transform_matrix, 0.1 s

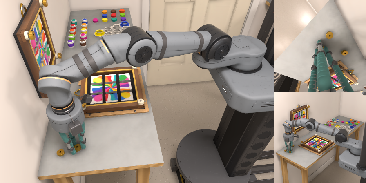R 697 201 17, -1 0 -100, 100 0 -1, 27. Camera 544 667 700, -9 -72 -69, -99 12 0
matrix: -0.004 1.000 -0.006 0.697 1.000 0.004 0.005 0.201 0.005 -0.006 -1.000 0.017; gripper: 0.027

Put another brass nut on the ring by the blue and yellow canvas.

matrix: -0.005 1.000 -0.007 0.697 1.000 0.005 0.005 0.201 0.005 -0.007 -1.000 0.017; gripper: 0.013
